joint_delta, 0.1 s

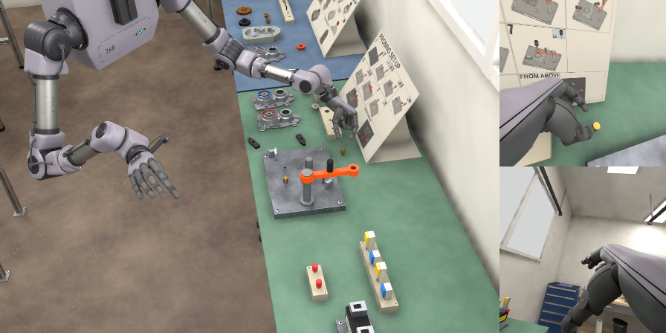R joints 2 25 129 146 50 -109, 569 -331 384, 88 -15 -44, 32 -50 80, 96, tips 15 -12 123, 26 105 124, 5 106 125, -16 106 122, -40 102 103. L joints 16 23 69 33 -46 52, 598 426 62, 34 -58 -74, -67 -70 25, 16, tips 15 -25 124, 22 -68 126, 5 -44 74, -11 -40 66, -27 -37 59. Torso joints 601. Base. Camera 1398 -953 1333, -50 56 -66, 78 62 -7

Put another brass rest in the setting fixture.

R500501500500500500500 L507490481495511492499t501500500i499500500m500500500r500500499l500500499
